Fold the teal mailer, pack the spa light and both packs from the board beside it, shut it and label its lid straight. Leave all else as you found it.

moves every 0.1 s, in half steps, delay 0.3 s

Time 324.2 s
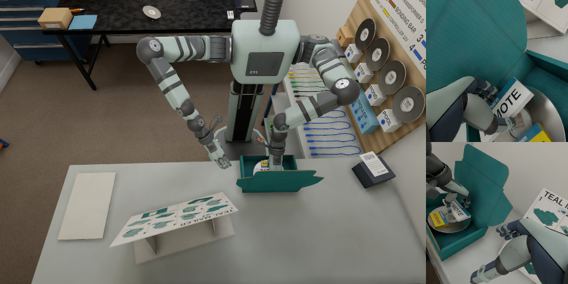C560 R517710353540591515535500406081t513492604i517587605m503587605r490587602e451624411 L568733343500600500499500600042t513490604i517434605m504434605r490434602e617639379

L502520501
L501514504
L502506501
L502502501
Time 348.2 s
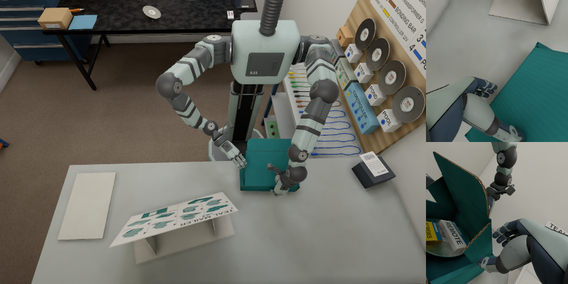C560 R535720354548583473542451423042t514513605i518567605m504567605r490568602e466639391 L572731334499575566511435575080t513508603i518411604m503410605r489410602e600640380

R505434544514454533500
R536438520506448532500 Lt502499500
R566444505499442530500
R585456497496446526500
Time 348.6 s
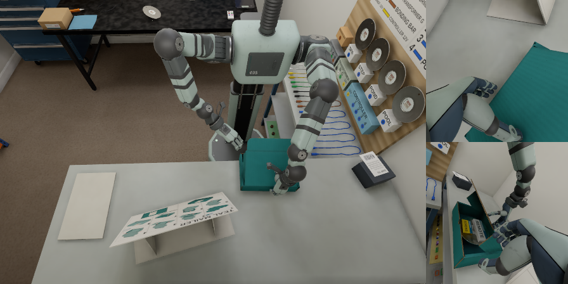C560 R530707372531595500570478432043t513511604i518567605m504567605r490568602e472607404 L572731334500576565512435575080t513507603i518411604m503410605r489410602e600640380

R591470491493452519500
R596494487490462509500
R593520484489474504500
R581538486490482501500
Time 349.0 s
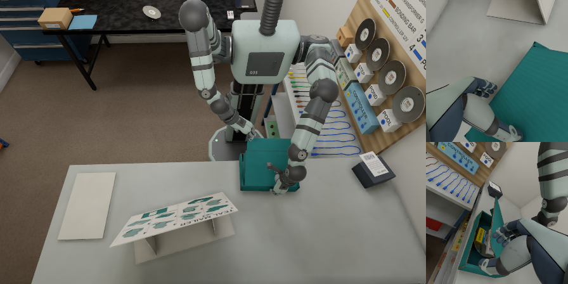C560 R541696374506599508594497465044t513511604i518567605m504567605r490568602e494592410 L572731334500576566512435575080t513507603i518411604m503410605r489410602e600640380

R562550491492488500500
R535558510
R512560532
R500564548 Lt499502501
